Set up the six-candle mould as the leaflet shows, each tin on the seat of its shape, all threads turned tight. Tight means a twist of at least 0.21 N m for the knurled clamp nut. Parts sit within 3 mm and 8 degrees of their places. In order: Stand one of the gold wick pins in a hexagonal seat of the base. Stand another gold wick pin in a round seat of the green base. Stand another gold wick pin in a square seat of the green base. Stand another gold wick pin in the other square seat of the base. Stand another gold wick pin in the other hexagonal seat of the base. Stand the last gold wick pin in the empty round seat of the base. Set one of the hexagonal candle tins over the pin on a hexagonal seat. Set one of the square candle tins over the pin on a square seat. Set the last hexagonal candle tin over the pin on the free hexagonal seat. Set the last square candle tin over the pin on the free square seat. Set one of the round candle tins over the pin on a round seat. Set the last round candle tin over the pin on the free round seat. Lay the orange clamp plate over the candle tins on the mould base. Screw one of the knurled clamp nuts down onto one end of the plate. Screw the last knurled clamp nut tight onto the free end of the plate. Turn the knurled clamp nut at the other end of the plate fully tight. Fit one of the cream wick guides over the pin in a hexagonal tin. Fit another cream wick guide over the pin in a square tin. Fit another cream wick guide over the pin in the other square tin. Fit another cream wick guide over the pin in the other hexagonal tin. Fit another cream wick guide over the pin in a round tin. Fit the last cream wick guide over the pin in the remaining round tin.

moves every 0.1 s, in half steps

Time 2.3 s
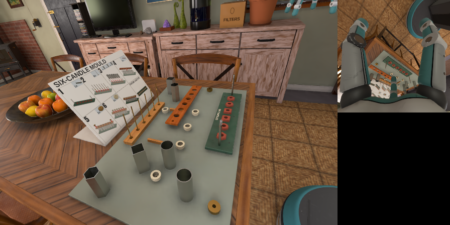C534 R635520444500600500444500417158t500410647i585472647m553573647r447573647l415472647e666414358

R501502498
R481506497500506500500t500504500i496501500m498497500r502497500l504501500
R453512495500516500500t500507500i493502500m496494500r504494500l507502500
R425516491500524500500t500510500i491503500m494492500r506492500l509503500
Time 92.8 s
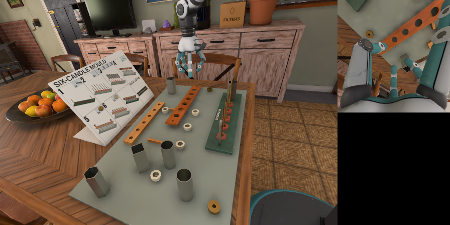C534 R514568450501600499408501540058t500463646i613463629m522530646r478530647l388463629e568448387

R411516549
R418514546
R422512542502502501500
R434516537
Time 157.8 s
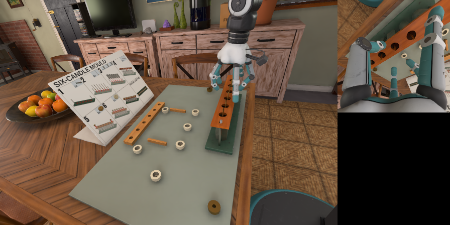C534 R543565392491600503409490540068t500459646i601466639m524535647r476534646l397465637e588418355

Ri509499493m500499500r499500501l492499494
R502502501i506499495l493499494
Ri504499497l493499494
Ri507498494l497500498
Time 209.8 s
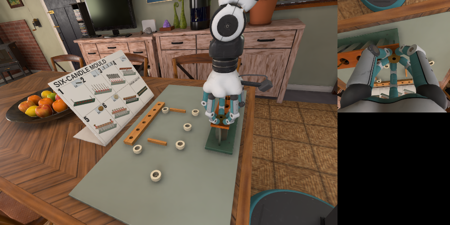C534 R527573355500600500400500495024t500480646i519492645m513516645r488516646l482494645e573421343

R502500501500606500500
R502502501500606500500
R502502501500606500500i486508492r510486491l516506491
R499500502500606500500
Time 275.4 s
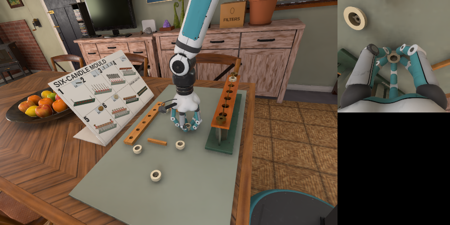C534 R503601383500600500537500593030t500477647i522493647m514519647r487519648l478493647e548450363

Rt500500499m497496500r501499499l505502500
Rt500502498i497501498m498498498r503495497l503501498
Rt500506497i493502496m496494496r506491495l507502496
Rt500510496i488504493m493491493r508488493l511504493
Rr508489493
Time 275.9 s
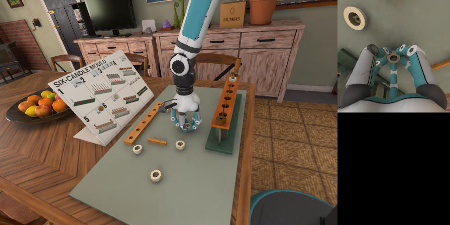C534 R503601383500600500537500593027t500478646i520493646m513517646r487517647l480493646e548450363

hold
hold
R510472503i488503494l510503495
R521442507500496500500r508490494
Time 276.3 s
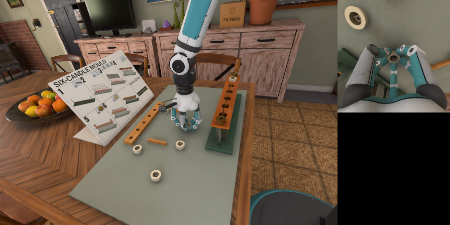C534 R503599384500600500537500593027t500479646i520494646m513517646r487517647l480493646e549448363

R541428516500492500500
R560430524500488500500
R570432530500486500500
R575434530498486499500
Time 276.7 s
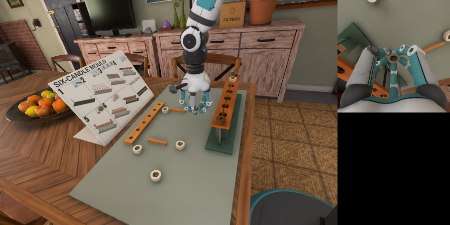C534 R515583388499600500529500596027t500479646i520494646m513517646r487517647l480493646e562435362

R575436530498486499500
R575436530501486498500
R575434530501484498500
R575434530501484498500
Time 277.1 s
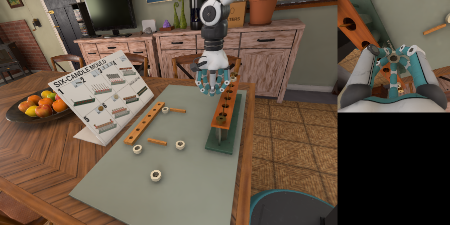C534 R531568395499600500518500598027t500479646i520494646m513517646r487517647l480493646e578423360

R575436530500486500500
R573442529498486499500
R558474523499488497500
R539506517501492498500
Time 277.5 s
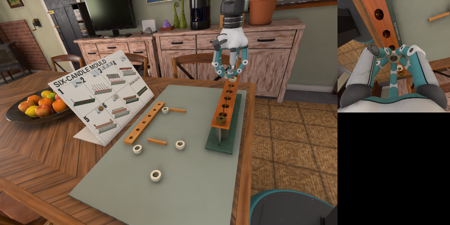C534 R544557400499600500509500600027t500479646i520494646m513517646r487517647l480493646e591417356

R520514509
R507506504
hold
hold
hold
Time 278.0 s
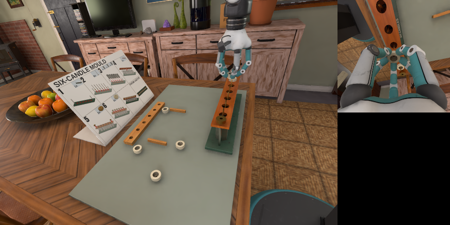C534 R548559402500600500507500600027t500479646i520494646m513517646r487517647l480493646e591417357

hold
hold
R503524499
R503546499
R502546501i487502493m493492495r509491494
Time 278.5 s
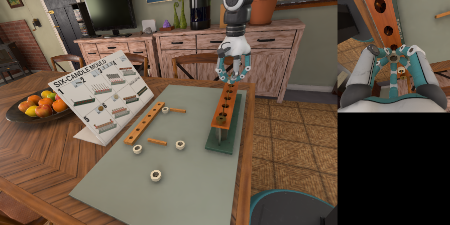C534 R548565402500600500507500600027t500479646i520493646m513517646r488517647l480493646e589419360

R502534501
R503536499
R503542499
R502538501
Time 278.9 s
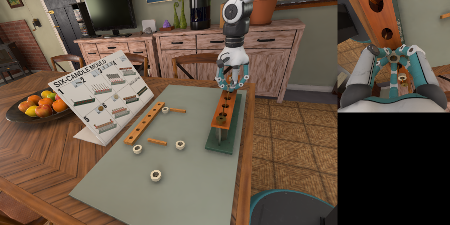C534 R548573402500600500507500600027t500479646i520493646m513517646r488518647l480494646e584423365

R502526501
R503514499i488503494r508490494l511502495
hold
hold
Rt500504498i494502497m496496498r504495498l505501498
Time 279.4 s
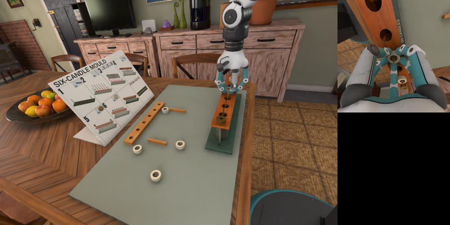C534 R548575402500600500507500600027t500479646i520493646m513517646r488517646l480493646e582424367

R503502499t500499500i499500500m500499500r500499500l500501500
Ri501500500m500501500r500501500l499500500
Rm500501500r499501500
Rt500499500l499500500
Ri501499500m501501500r499501500
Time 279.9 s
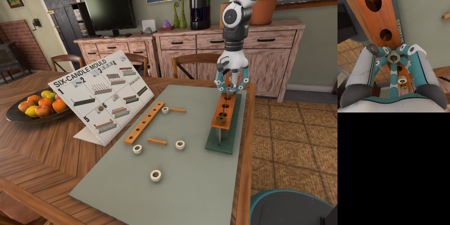C534 R547575402500600500507500600030t500477647i522493647m514518646r487519647l478493646e582424366

R503502499t500496500i503499500m502503500r498503500l497499500
Rm502503500r498504500
Rt500496500m501502500r498504500
Rm500500499r499501500
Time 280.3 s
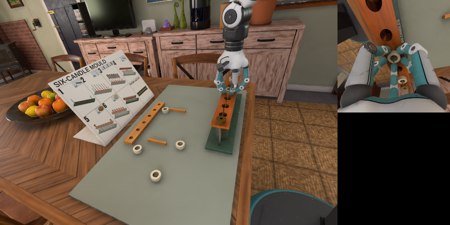C534 R548575402500600500507500600036t500473646i524492646m516521646r486521646l476492646e582424366

R501496498t500497500i501499500m500500499r499501500
R499468497i503499500m501502500r498502500l497499500
R493440492t500499500m502503501
R467442473i503500500l497499500
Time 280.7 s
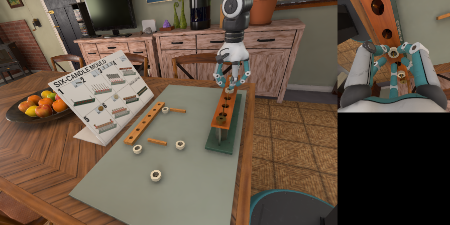C534 R547568401500600500507500600041t500471646i526491646m516522646r484523646l474492646e586421362

R440464451r499501500
R422500439m500501500
R418528437m500501500
R419540435
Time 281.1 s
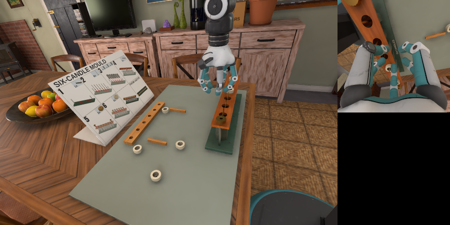C534 R531566389500600501507499600042t500471646i528491646m517523646r483524646l472491646e580421356

R419542435
R419542435
R421540436
R421540436
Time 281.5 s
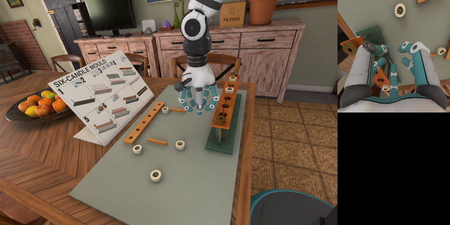C534 R511575373501600501507499600043t500471646i528491646m517524647r483524646l472491646e566428353

R421542436
R425550441
R437556449
R459562466
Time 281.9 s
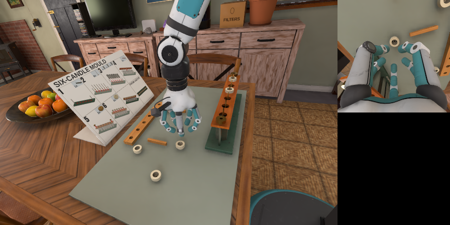C534 R497585362501600501507499600043t500471646i528491646m517524647r483524646l472491646e552439348

R482560483
R496538495
R500514500
hold
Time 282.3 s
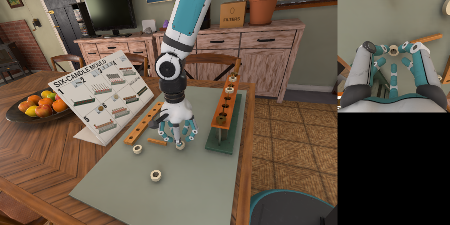C534 R494593359500600500507500600043t500471646i528491646m517524647r483524646l472491646e547445347

hold
hold
R502516501
R502532501t500501500i499500500m499499500r500499500l501500500
R502538501
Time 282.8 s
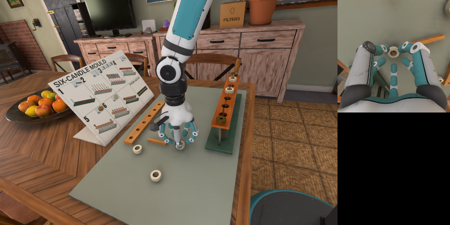C534 R494595359500600500507500600043t500471646i528491646m517524647r483524646l472491646e545447348

R503534499t500504499i494502498m496495498r503495498l506502498
R503520499t500502500i498501500m499498500r501498500l502501500
Rt500502499i497501499m498497499r502498499l503501499
Rt500505499i494502498m496495498r504495498l506502498
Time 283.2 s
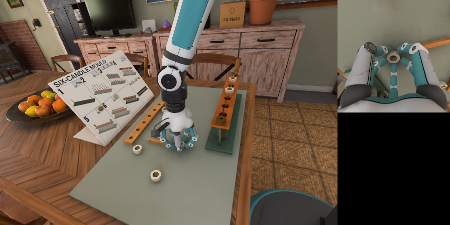C534 R494601359500600500507500600036t500473646i525492646m515521646r484521646l475492646e543450348

Rt500502501i499500501m500499501r501499501l501500501
Rt500503501i498500501m499498501r502497501l502501501
Rt500503501i503499502m502503502l497499502
Rt500505500m501502500r502497500
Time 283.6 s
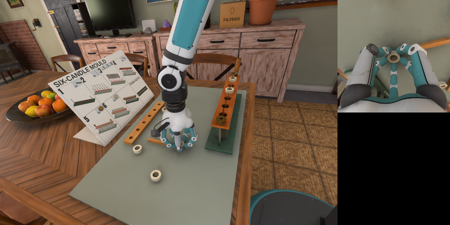C534 R494601359500600500507500600030t500477647i523492646m514519647r487519646l477493646e543450348

Rt500501500i499500500m499499500r500499500l501500500
Rt500503498i494502498m496494498r503495498l506502498
Rt500505497i490503496m494491496r505492496l510503496
Rt500506497r505492495
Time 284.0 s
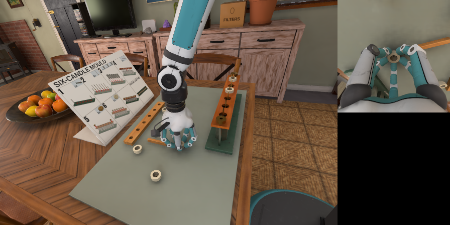C534 R494601359500600500507500600027t500479646i521493646m513518646r487518646l479493646e543450348

Rm496494497r505493496
Ri494503497m496495497l506503497
hold
R504498502
R507474504
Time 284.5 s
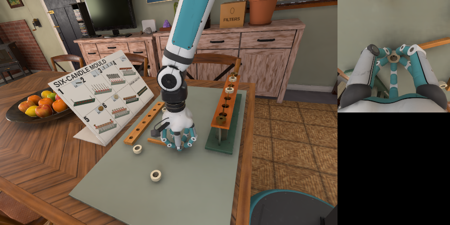C534 R494601359500600500507500600027t500479646i521493646m513517646r487517646l479493646e543450348

R514446508
R532430517500502500500
R550430530
R561436538500504500500
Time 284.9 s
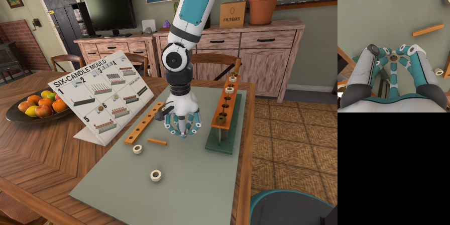C534 R500587363500600500508500600027t500479646i521493646m513517646r487517646l479493646e552439349

R568444542500506500500t500507497i492503496m495493496r505492495l508503496
R572446544t500507496i491503495m494492495r506491494l509503495
R573448542499504497500t500508496i490503495
R573448542499504497500
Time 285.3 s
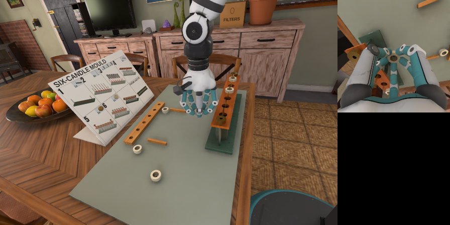C534 R515575372499600500511500599026t500479646i520493646m512517646r488517646l480493645e567427352

R572448544501504498500l509504496
R572446544500504500500
R572446544500504500500
R572448544501504498500
